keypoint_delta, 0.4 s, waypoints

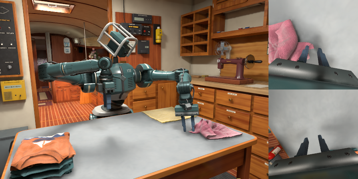R -138 225 896, 0 100 -1, 43 -1 -90, 34. L 267 350 886, 12 99 -5, -92 13 36, 30. Base. Camera 1165, 0 16 99, 100 2 0

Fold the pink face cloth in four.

R500500500500500500500500500 L499502501521499491502498498 B500500500
